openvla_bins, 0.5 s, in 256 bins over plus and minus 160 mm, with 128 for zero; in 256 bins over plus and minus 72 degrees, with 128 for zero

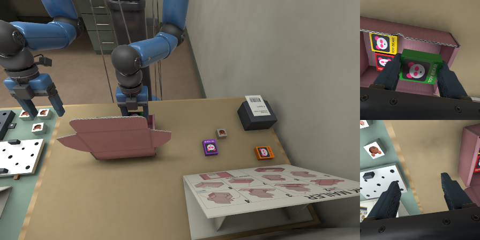R -430 -26 544, -5 76 65, 99 -5 13, 71. L -159 -12 616, -7 67 74, 99 -4 13, 61. Base. Camera 623, 8 -56 -83

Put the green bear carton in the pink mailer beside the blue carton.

206 127 87 116 129 127 193 123 166 173 128 128 128 161 128 128 128
